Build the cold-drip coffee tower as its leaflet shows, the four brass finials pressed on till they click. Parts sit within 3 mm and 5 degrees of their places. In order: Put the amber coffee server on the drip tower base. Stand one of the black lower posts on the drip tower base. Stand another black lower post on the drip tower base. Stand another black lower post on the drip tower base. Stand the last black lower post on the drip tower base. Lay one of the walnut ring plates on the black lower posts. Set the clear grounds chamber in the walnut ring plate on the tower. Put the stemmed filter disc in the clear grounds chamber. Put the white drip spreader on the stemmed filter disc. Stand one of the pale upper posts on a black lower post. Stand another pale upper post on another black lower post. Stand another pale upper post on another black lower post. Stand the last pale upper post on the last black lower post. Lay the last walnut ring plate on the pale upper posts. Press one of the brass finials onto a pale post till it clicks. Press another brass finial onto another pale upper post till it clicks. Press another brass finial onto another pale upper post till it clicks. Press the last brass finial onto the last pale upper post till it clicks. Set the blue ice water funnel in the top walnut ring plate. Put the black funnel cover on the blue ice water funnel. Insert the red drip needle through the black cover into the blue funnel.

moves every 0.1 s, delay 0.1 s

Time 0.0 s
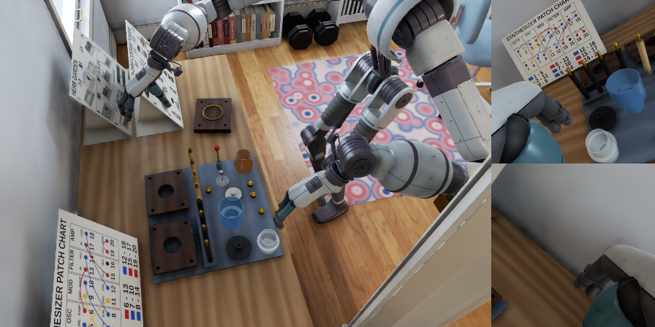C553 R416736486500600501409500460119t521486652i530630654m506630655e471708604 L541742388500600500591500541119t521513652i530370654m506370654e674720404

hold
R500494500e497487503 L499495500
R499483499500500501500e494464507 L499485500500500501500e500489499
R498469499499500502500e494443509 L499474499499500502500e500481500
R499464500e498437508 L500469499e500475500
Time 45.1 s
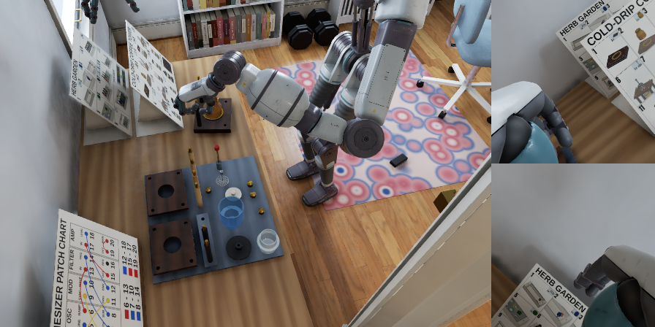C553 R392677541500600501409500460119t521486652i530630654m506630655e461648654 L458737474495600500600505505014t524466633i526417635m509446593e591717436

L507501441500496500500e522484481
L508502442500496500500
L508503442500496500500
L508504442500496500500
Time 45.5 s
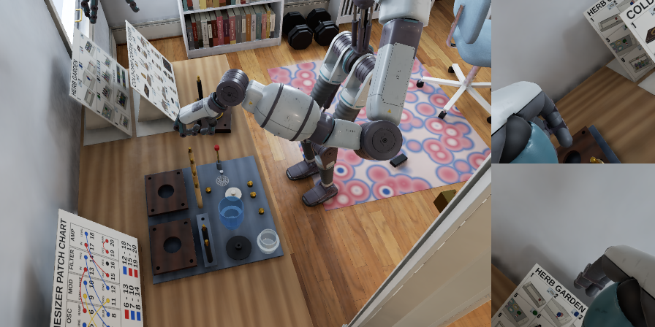C553 R392677541500600501409500460119t521486652i530630654m506630655e461648654 L461737451495600500599505510014t524466633i526417635m509446593e599711429

L508505441499496500500
L508505441499496500500
L507506442500496500500
L507507442500496500500
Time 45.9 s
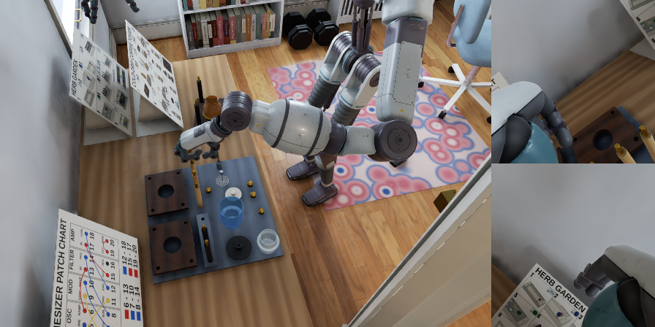C553 R392677541500600501409500460119t521486652i530630654m506630655e461648654 L464739427496600499599504516014t524466633i526417635m509446593e605707425

L507508442500496500500
L508509442499496500500
L508511443499496500500
L508513445499496500500
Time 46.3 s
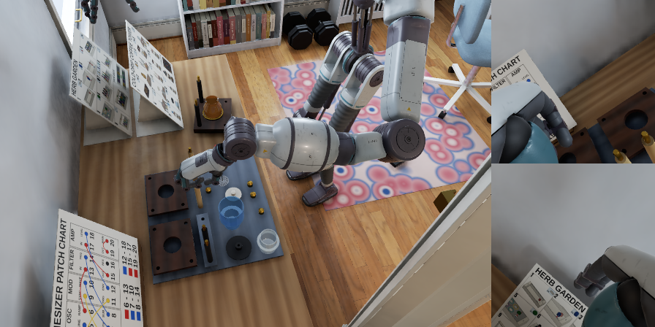C553 R392677541500600501409500460119t521486652i530630654m506630655e461648654 L467743403496600499598504521014t524466633i526417635m509446593e607704422

L507514450500496500500
L505513458
L503511470499498500500
L502509481
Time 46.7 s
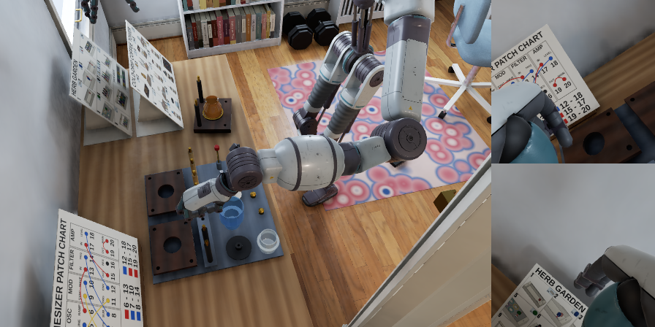C553 R392677541500600501409500460119t521486652i530630654m506630655e461648654 L469748384497600500597503525014t524466633i526417635m509446593e605702422

L501506491499499500500
hold
hold
hold
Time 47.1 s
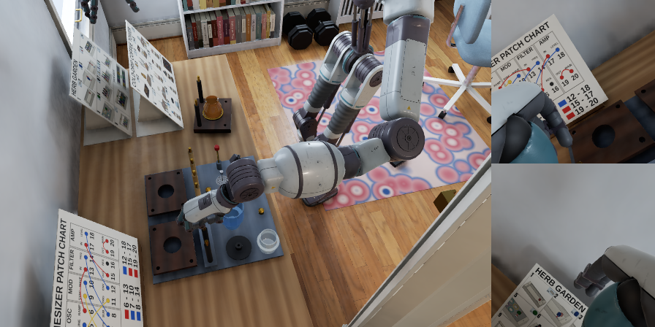C553 R392677541500600501409500460119t521486652i530630654m506630655e461648654 L470750381497600499597504526014t524466633i526417635m509446593e605702422

hold
L501510501
L501519501
L501526501
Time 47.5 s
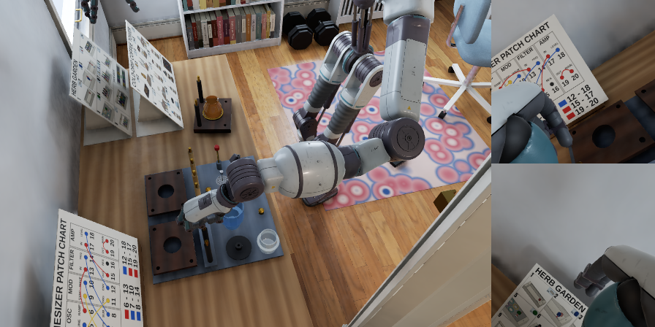C553 R392677541500600501409500460119t521486652i530630654m506630655e461648654 L470753381497600499597504526014t524466633i526417635m509446593e605704423

L500523499
L499521499e499504503
L500518500t500499500i500502500
L500513500t500495500i501505500
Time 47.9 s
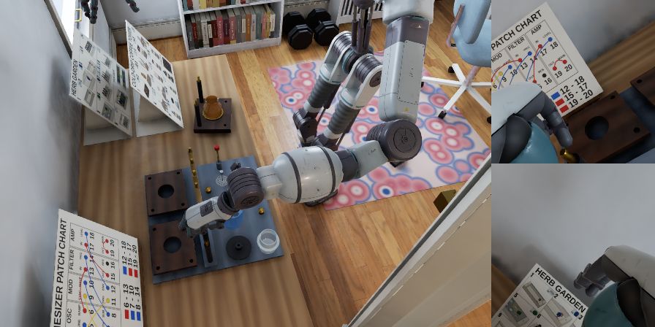C553 R392677541500600501409500460119t521486652i530630654m506630655e461648654 L470762381497600499597503526014t524466633i526417635m509446593e604706424

L500508501
L500505500i501505500
L500502500i500505500
Li500505500
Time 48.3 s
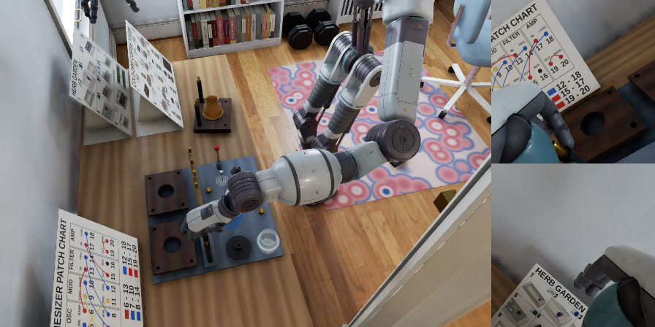C553 R392677541500600501409500460119t521486652i530630654m506630655e461648654 L470765381497600499597504526007t524461633i527423635m509446593e604707424

Lt500499500i501505500
Lt500499499i500503498
Lt501493497i502507496m500500497
L500497500t501487494i502512493m500501496
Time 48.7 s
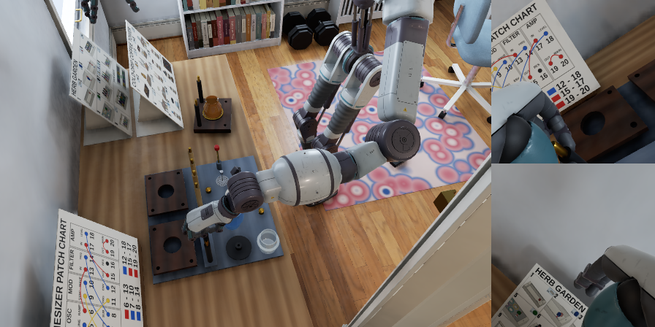C553 R392677541500600501409500460119t521486652i530630654m506630655e461648654 L470765381497600499597504526005t524461633i527427635m509446593e604707424

L500491500t502485493i503513493
L500482500t502484493i503515493m500500496
L501475500m500500496
L501475500m500500496
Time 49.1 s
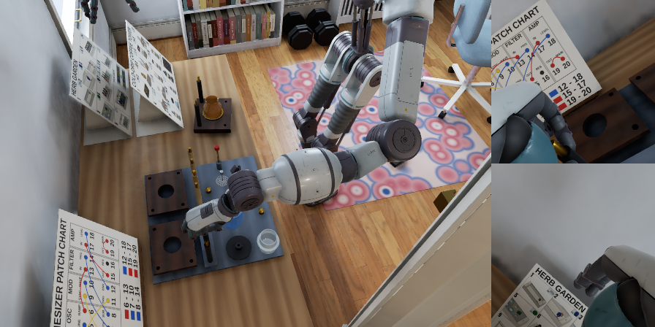C553 R392677541500600501409500460119t521486652i530630654m506630655e461648654 L470761381497600499597504526002t524460632i530428635m509446588e605705423

L500480500m500500496
L500489500
Lm500500496
hold
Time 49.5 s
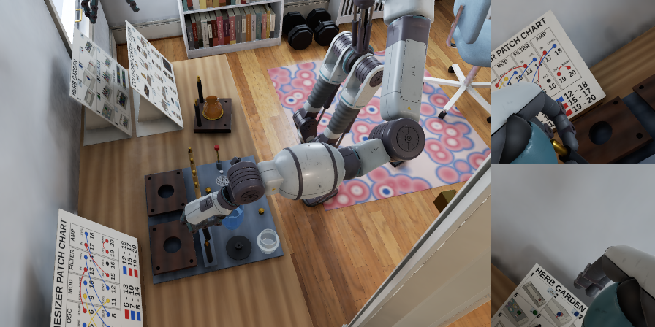C553 R392677541500600501409500460119t521486652i530630654m506630655e461648654 L470754381497600498596504526002t524459632i531428635m509446583e605703422

Lt504485493m500499497
hold
L500494504
L500483509m500499499
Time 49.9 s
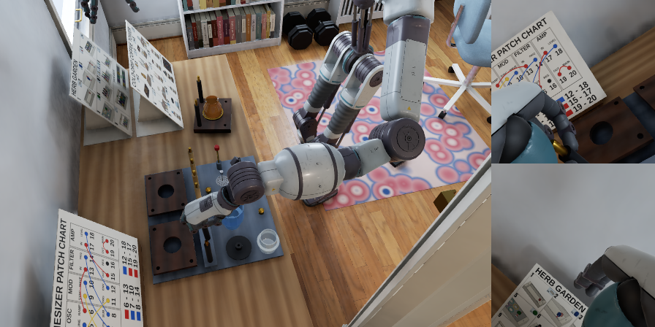C553 R392677541500600501409500460119t521486652i530630654m506630655e461648654 L470754381497600499597504526002t524459632i531428635m509445580e605703422

L501470518
L501460528500501500500
L502458537
L502459542500501500500
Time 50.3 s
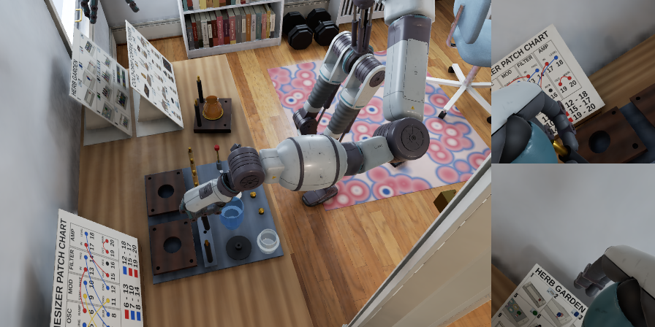C553 R392677541500600501409500460119t521486652i530630654m506630655e461648654 L470741389496600498597504525003t524459632i531428635m509444579e609700420

L503464546500501500500
L503468549500502500500
L503472552
L502474554t505484493i499515491
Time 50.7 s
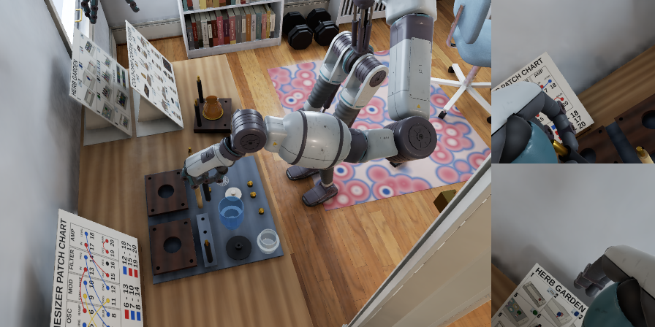C553 R392677541500600501409500460119t521486652i530630654m506630655e461648654 L472727408495600497597505524003t524459632i531428635m509444579e611699419

L502478556500502500500
L502481557
L503484557500502500500i502514492
L503485557e487504503
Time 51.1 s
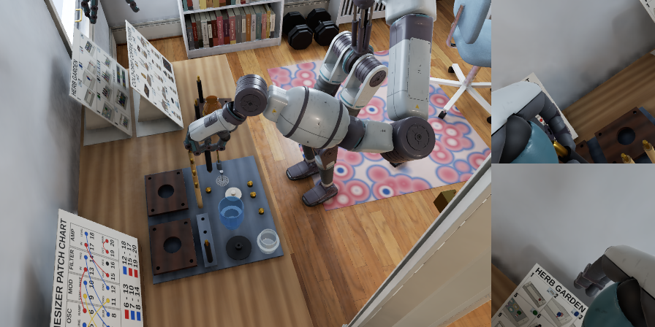C553 R392677541500600501409501460119t521486652i530630654m506630655e461648654 L473718430495600497597506522003t527460633i527428635m509444579e608701420

L502488558501502500500
L502492559501502499500
L502494558500502499500
L503496559500502500500
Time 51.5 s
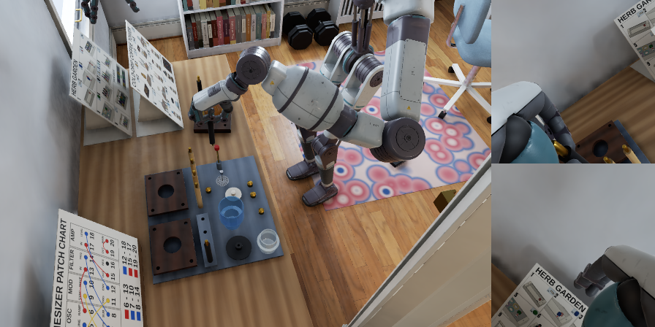C553 R392677541500600501409500460119t521486652i530630654m506630655e461649654 L474714453495600497598506520003t527460633i527428635m509444579e602704423

L503498559500502500500
L503501559500502500500
L502503559
L502506559500502500500
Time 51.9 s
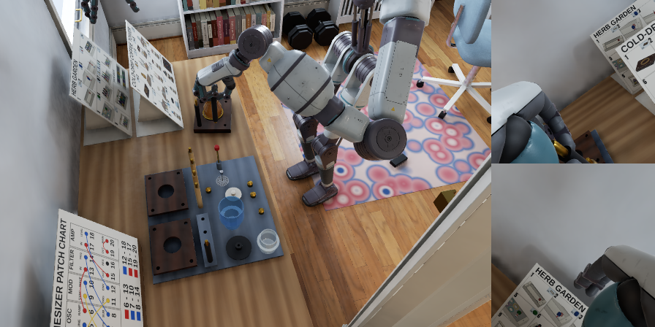C553 R392677541500600501409500460119t521486652i530630654m506630655e461648654 L475713477494600497598507518003t527460633i527428635m509444579e592710429

L502509558
L502511557499502500500
L503514557
L503517556500502500500e478518527
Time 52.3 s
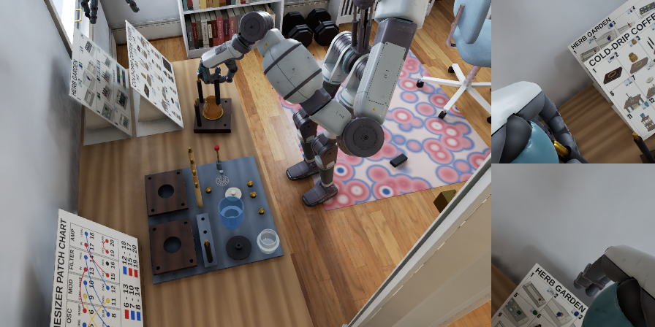C553 R392677541500600501409500460119t521486652i530630654m506630655e461649654 L476717500493600496599507515003t527460633i527428635m509444579e582718440

L502521555500502500500e482518528
L502525553500502500500t501484493e485519529
L502529551e489521530
L502534548500501500500e493522529
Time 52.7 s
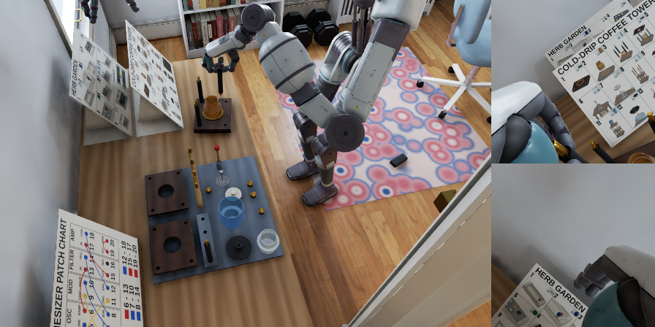C553 R392677541500600501409500460119t521486652i530630654m506630655e461648654 L478725522493600496599507513003t527460633i527428635m509444579e575726451

L502537545500501501500e498521528
L502542541500502501500
L501542534
L501540526
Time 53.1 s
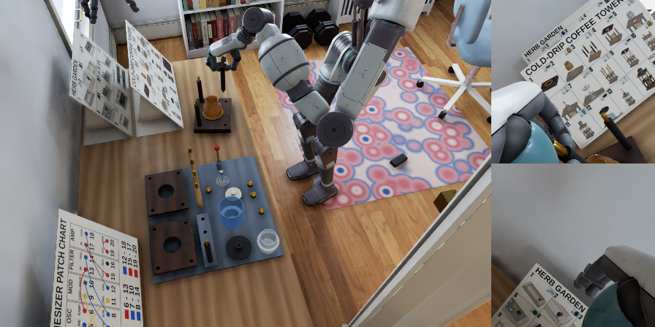C553 R392677541500600501409500460119t521486652i530630654m506630655e461648654 L478741540493600496599508511003t527460633i527428635m509444579e576734462

L501533517
L501525511
L500515506e504503502
hold
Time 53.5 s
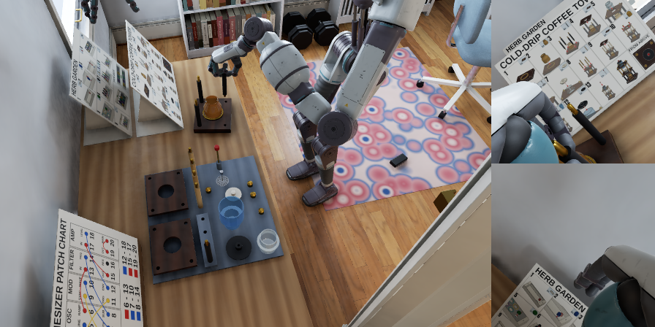C553 R392677541500600501409500460119t521486652i530630654m506630655e461648654 L479753546493600496599508511003t527460633i527428635m509444579e579738466

hold
hold
hold
L500508500500500499500
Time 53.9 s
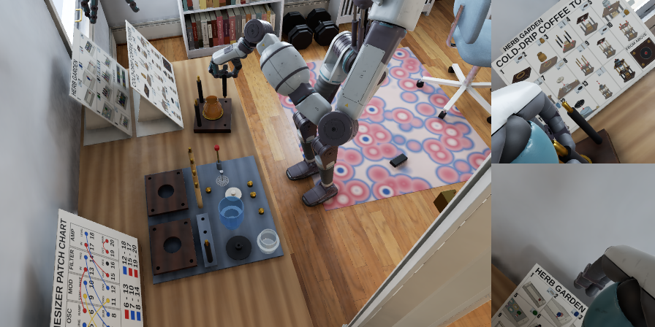C553 R392677541500600501409500460119t521486652i530630654m506630655e461648654 L479754547492600496599508511003t527460633i527428635m509444579e579738466

L500515499500500498500
L500516500
L500511500t500485493i503515492
L500509500
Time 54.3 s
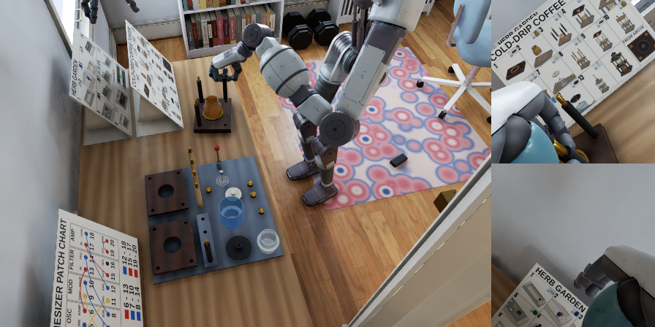C553 R392677541500600501409500460119t521486652i530630654m506630655e461648654 L479759547494600496599506511003t526460633i527428635m509444579e580739466

L501509500
L500506500
hold
hold
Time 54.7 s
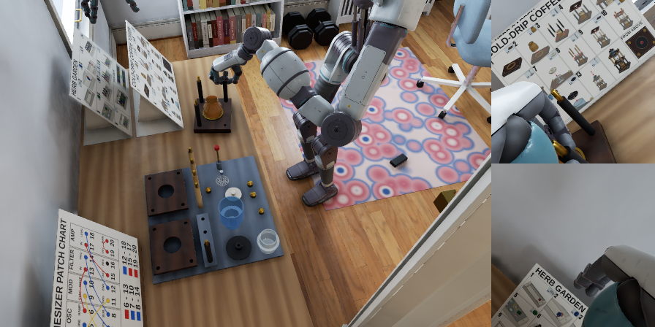C553 R392677541500600501409500460119t521486652i530630654m506630655e461648654 L479762547494600496599506511003t526460633i527428635m509444579e582739466

hold
L500503500
L500506500t500488495i502511494
Lt500496498i501504498
Lt500501500i500500501
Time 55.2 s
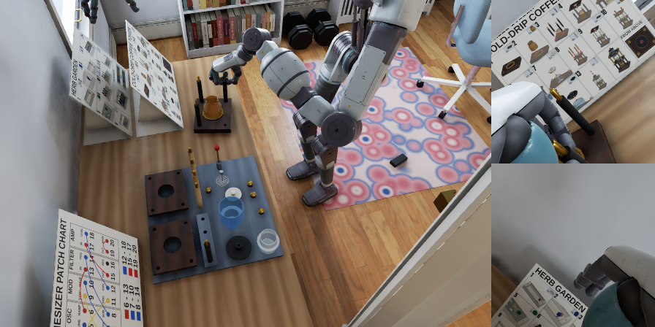C553 R392677541500600501409500460119t521486652i530630654m506630655e461648654 L479763547494600496599506511003t525460633i527428635m509444579e582739467

Li500499500
hold
Lt500501500i500499499
Lt501503500i500498500
Lt500507500i499492499m500501504
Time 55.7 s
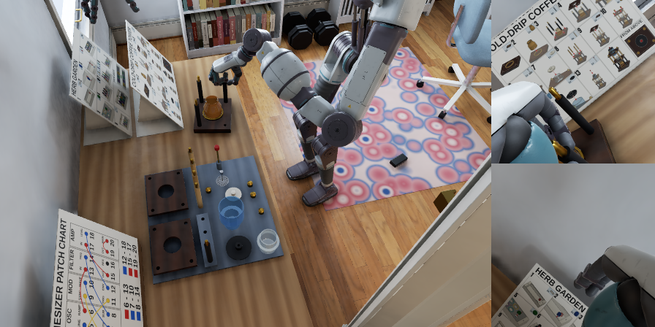C553 R392677541500600501409500460119t521486652i530630654m506630655e461648654 L479764547494600496599506511007t526462633i527425636m509444579e582739467

Lt499506500i499491499m500501508
Lt498503500i499495499m500502509
Lt499499500i500499500m500500508
Lt499498500m500500506
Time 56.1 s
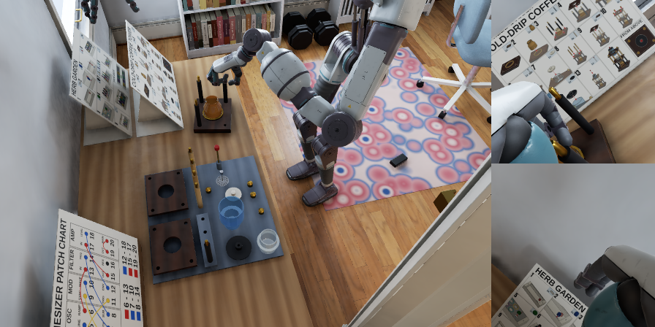C553 R392677541500600501409500460119t521486652i530630654m506630655e461648654 L479764547494600496599506511015t524467633i526418635m509446588e582739467

hold
L500499500m500500502
hold
hold
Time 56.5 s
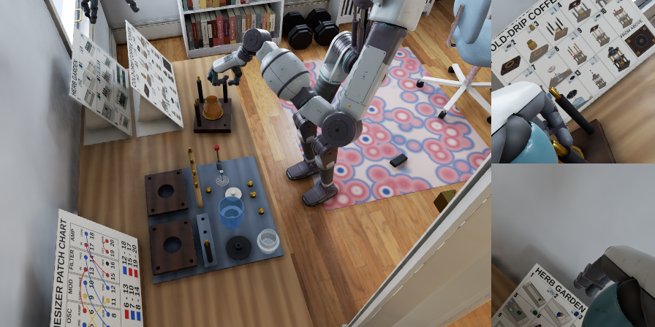C553 R392677541500600501409500460119t521486652i530630654m506630655e461648654 L479763547494600496599506511013t524466633i526418635m509446593e582739466

Lm500500501
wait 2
L500487500e493496498
L501474500t500501500i500499500e487494498
L500459500e481492498
L501458500e480492500
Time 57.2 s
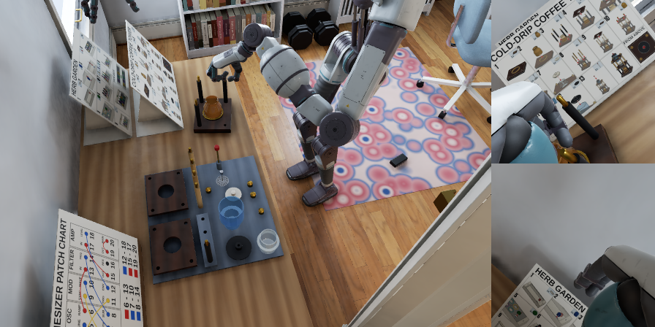C553 R392677541500600501409500460119t521486652i530630654m506630655e461649654 L479755547494600496599507511014t524466633i526417635m509446593e578738466

L499467498
L500484493
L500493476500499499500
L499491458500498499500
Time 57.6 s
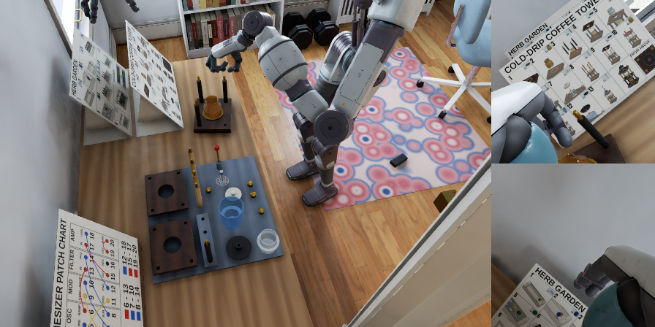C553 R392678541500600501409501460119t521486652i530630654m506630655e461649654 L479745543494600496599506511015t524466633i526417635m509446593e576735464

L499490446500497500500
L499492442500497500500e524482463
L499494440500497500500e525480463
L498492439500497500500e525479464
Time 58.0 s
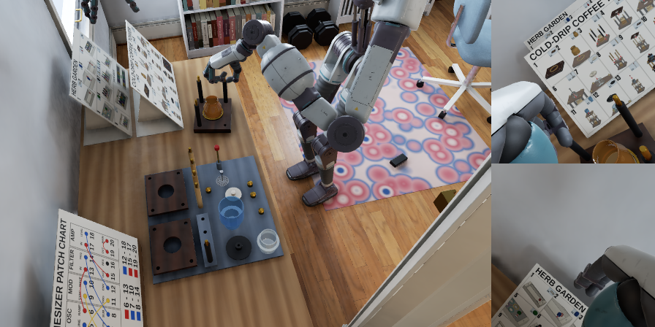C553 R392677541500600501409500460119t521486652i530630654m506630655e461648654 L478742520494600496599506515015t524466633i526417635m509446593e584728450

L499494441501497499500e527481468
L498495441501497500500e527480470
L498495440500497500500
L499496440500497500500
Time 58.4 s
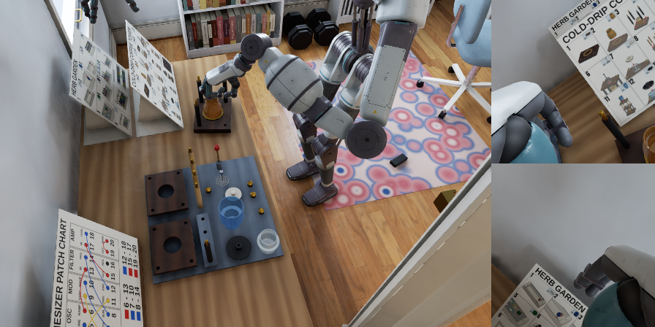C553 R392677541500600501409500460119t521486652i530630654m506630655e461648654 L477740497495600496598506519015t524466633i526417635m509446593e595720437

L499496440500497500500
L499497440501497500500
L499498441501497500500
L498498441500497500500e521477481
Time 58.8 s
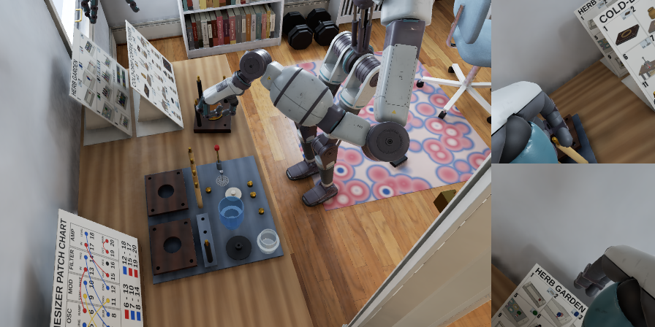C553 R392677541500600501409500460119t521486652i530630654m506630655e461648654 L477738472496600497597505523015t524466633i526417635m509446593e605713428

L498498440500497500500
L498497440500497500500
L499500440501497500500
L499500441500497500500
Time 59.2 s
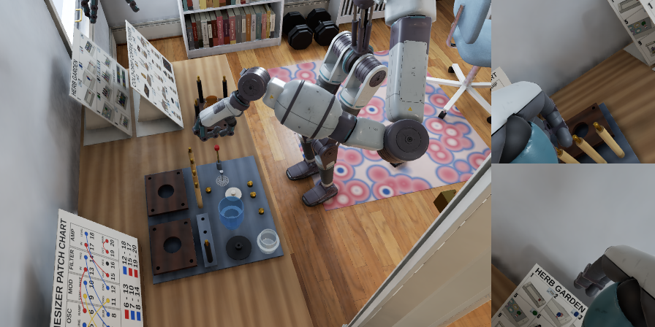C553 R392678541500600501409500460119t521486652i530630654m506630655e461648654 L476738448496600497596504527015t524466633i526417635m509446593e612704422

L498499440500497501500
L498501440500497500500
L498502440500497500500
L499503440500497500500
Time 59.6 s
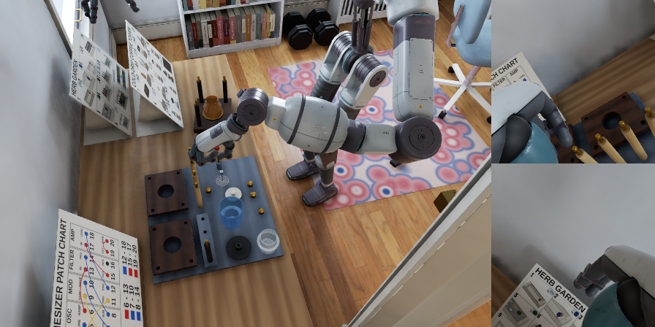C553 R392677541500600501409500460119t521486652i530630654m506630655e461648654 L475738424497600498595504531015t524466633i526417635m509446593e615699419

L499503441500497501500e503488493
L498504440500496501500
L498506440
L498508441500497500500
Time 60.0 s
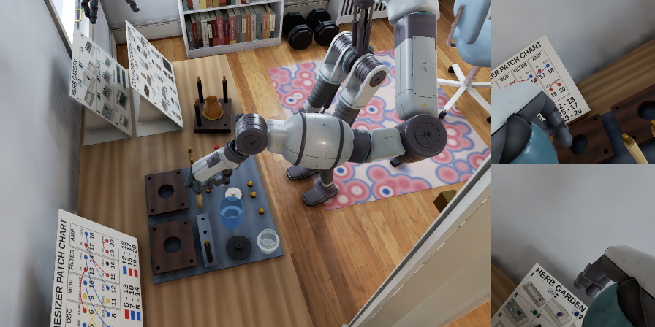C553 R392677541500600501409500460119t521486652i530630654m506630655e461648654 L474740400497600498594504535015t524466633i526417635m509446593e615695417

L499511441500497500500
L499513443500497500500
L499516450499497501500
L498516459499497501500
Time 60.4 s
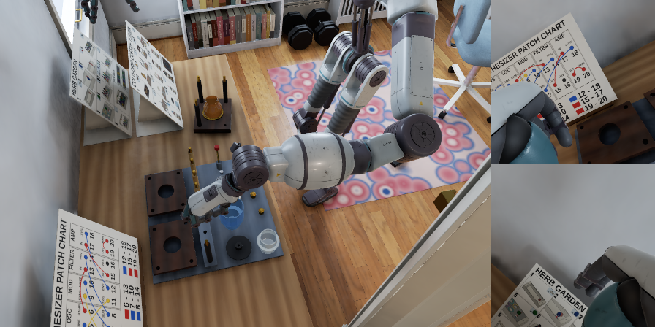C553 R392677541500600501409500460119t521486652i530630654m506630655e461648654 L473745377497600499592503538015t524466633i526417635m509446593e610695417

L499516472
L499511481
L499507492
hold
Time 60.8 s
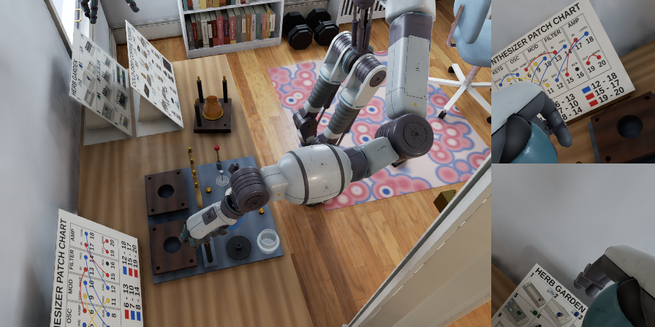C553 R392677541500600501409500460119t521486652i530630654m506630655e461648654 L473750369497600499592503540015t524466633i526417635m509446593e606696418

hold
hold
L500510500
L500519500
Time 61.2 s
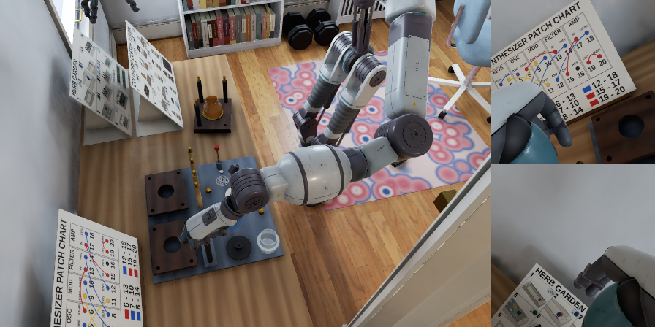C553 R392677541500600501409500460119t521486652i530630654m506630655e461648654 L473751369497600498592504540015t524466633i526417635m509446593e606696418

L500526500
L500523499
L499520500
L500518501t500499500i500501500e498503502
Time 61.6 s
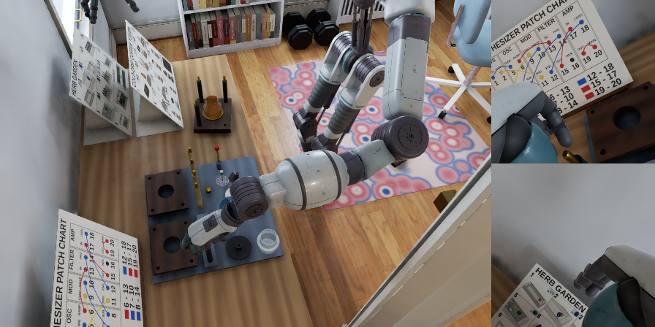C553 R392677541500600501409500460119t521486652i530630654m506630655e461648654 L473761368497600498592504540015t524466633i526417635m509446593e605699420

L500514501t500496500i500504500
L501508500
L500505500t500496500i500504500
Li500504500
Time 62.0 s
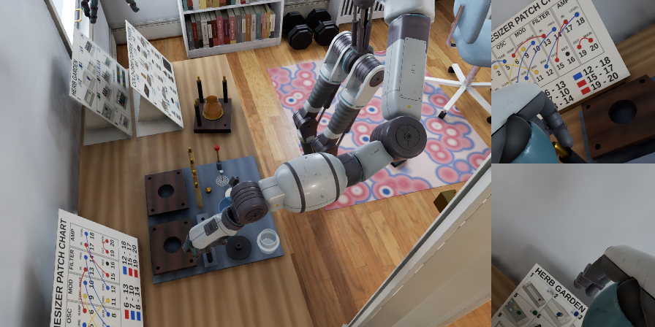C553 R392677541500600501409500460119t521486652i530630654m506630655e461648654 L473765369497600498592504540009t524463633i526421635m509446593e605700420

Li500504500
Lt500498500i501504500
Lt500498500i501505500
L501499500t500500501i500502500
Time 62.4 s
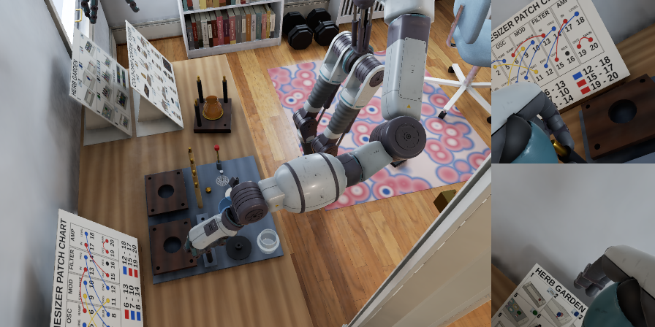C553 R392677541500600501409500460119t521486652i530630654m506630655e461648654 L473765369497600498592504540005t524461633i527425635m509446593e605700420

L500496500t501496498i501504498m500500498
L500492500t501489495i501509495m500501496
L500482500t502484492i503514492
L501475500t502486493m500500496
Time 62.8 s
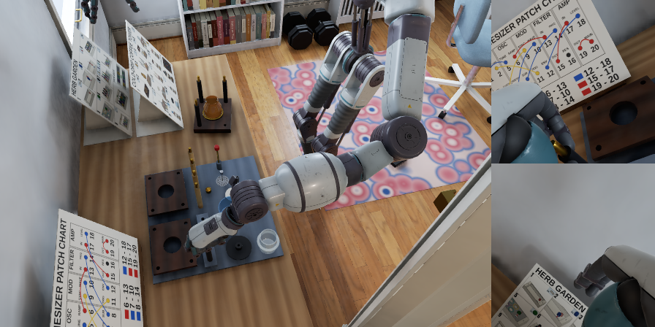C553 R392677541500600501409500460119t521486652i530630654m506630655e461648654 L473762369497600498592504540002t524459632i527427635m509447590e605699420

L500475500t502485493i503515492m500500496
L500481500i502515493m500500496
L500490500m500500496
Lm500500496
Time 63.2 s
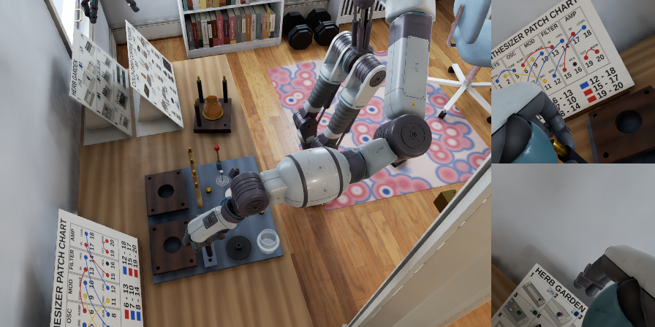C553 R392677541500600501409500460119t521486652i530630654m506630655e461648654 L473754369497600498592504540002t524459633i527427635m509447585e606696418

L500500500
Lt503484493m500500496
hold
L500494505
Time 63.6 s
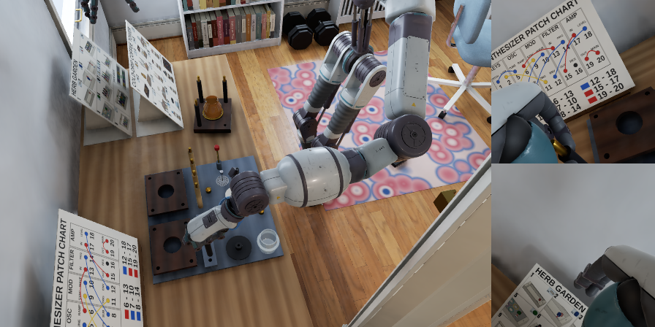C553 R392677541500600501409500460119t521486652i530630654m506630655e461648654 L473754369497600498592504540002t524459633i527427635m509446580e606696418

L500486513m500498499
L501474525
L502466536500501500500
L502461543500502500500
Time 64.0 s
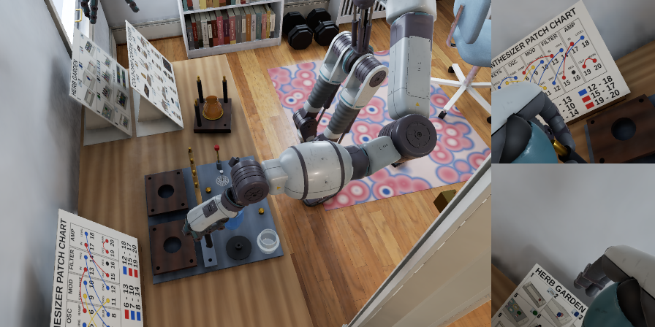C553 R392677541500600501409500460119t521486652i530630654m506630655e461648654 L473745377496600498592504540003t524459633i527427635m509445579e610694417

L502462547
L502465550501502500500
L502468551
L502471553501502500500
